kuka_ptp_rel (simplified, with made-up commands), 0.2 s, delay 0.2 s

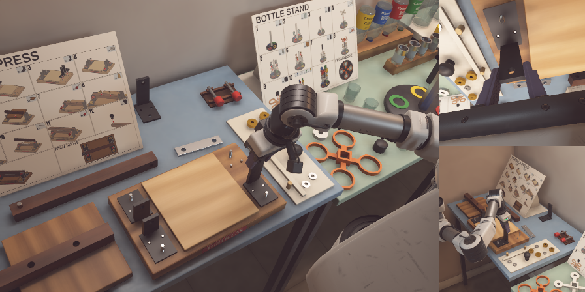R joints 84 97 -75 137 -85 86 -129, 602 -76 920, 25 1 -97, -6 100 0, 35. Torso joints 562. Base. Camera 145 398 1666, 53 -41 -74, -50 -86 12

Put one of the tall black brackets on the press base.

PTP_REL {A1 -0.03, A2 -0.03, A3 -0.05, A4 -0.07, A5 0.02, A6 -0.02, A7 0.00}
GRIP(50.3)
